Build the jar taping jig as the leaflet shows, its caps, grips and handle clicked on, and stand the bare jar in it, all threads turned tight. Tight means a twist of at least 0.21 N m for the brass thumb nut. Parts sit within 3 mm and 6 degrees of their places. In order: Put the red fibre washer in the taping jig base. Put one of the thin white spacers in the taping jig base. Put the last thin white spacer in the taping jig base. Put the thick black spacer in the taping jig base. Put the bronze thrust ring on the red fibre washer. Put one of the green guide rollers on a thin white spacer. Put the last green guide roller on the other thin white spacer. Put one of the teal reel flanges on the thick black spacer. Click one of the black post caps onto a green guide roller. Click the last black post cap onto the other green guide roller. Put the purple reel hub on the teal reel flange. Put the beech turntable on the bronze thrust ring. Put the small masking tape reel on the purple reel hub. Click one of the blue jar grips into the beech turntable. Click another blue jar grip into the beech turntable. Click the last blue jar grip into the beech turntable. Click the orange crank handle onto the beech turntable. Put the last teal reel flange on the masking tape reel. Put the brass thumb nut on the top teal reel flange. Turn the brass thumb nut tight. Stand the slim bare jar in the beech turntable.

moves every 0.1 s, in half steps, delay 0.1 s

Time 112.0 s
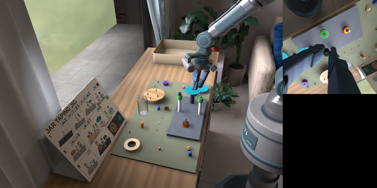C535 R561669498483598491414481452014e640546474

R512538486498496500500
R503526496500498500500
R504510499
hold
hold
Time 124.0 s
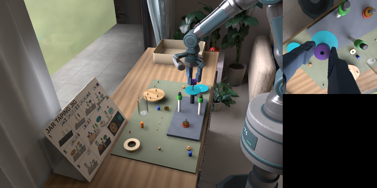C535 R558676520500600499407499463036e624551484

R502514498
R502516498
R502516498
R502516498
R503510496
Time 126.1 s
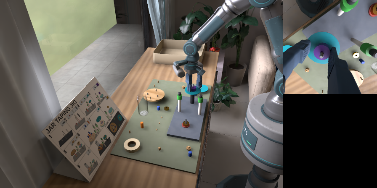C535 R558684520499600499407499463047e619554487

R492432499
R485422504500502500500
R457446514500506500500
R428488521500510500500
R409520526500512498500
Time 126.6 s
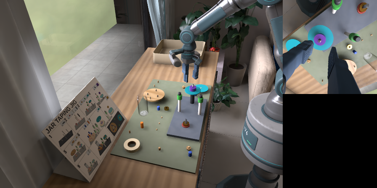C535 R548671523499600499406499467041e619554486

R406532530500512500500
R406536530502512502500
R407536528502512502500
R407536526500512502500
R407538528500512502500
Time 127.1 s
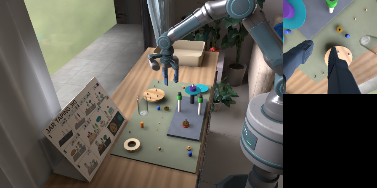C535 R522681531501600499402500478041e597569495

R404538529502512502500
R404538529502512502500
R405536528502514502500
R411536526502512502500
R432538520502508502500
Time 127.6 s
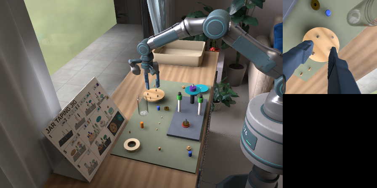C535 R499690539501600500401501489041e581587501

R460536512501506504500
R483524505
R496512499
R502504498
R502500498500500500500
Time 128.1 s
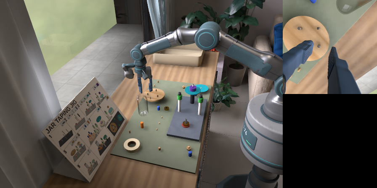C535 R491698541500600500400500492041e574601503

R502498498
hold
hold
hold
R502514498
R504530501
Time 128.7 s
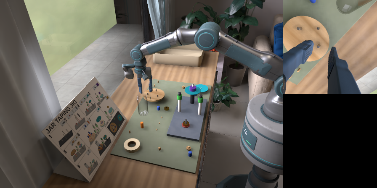C535 R491698541500600500400500492041e573602503

R506532499
R508520499
R509508497
hold
R502498498
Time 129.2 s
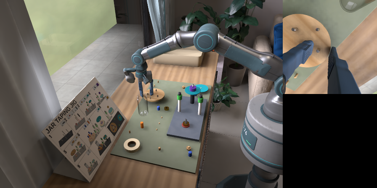C535 R492705541500600500400500492041e573603504

R502498498500500500480
hold
hold
hold
R502496498
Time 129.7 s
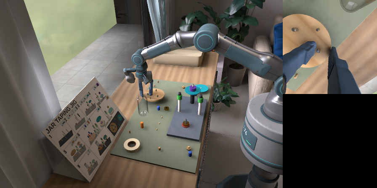C535 R492705541500600500400500492030e573604504

hold
hold
hold
R502492498
R502478498
R502464498
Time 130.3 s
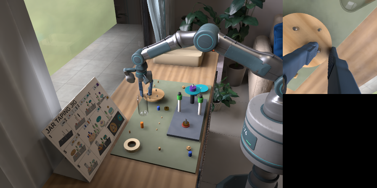C535 R492704541500600500400500492030e573603504

R502458498
R505456497
R510436489500496500500
R516416478500488500500
R529418458500478498500
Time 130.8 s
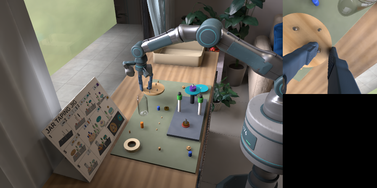C535 R493689540499600500401499488030e577594502

R541434444500468498500
R547454434500464498500
R547466432500462498500
R547474434498462498500
R547474434498464498500
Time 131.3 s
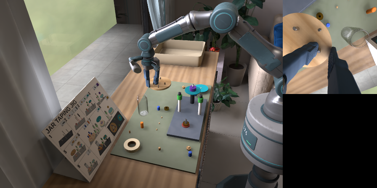C535 R504677523499600500410500456029e588576492

R547474434500464500500
R547472432500462500500
R549472433500462498500
R547472434498462498500
R547474434498464498500
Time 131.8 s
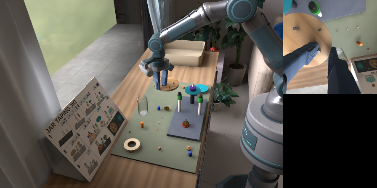C535 R516671506499600500431500428029e600563482

R547474434500464498500
R547474434500462498500
R547472432500462498500
R547474432500462498500
R547474434498464500500
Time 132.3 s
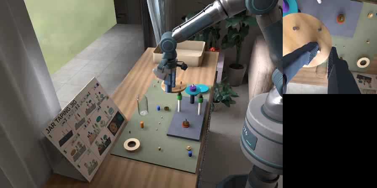C535 R528664488500600501460500408029e612555473

R546474436498464500500
R546472436500462498500
R547472434500462498500
R547474434500464498500
R546482436498464500500
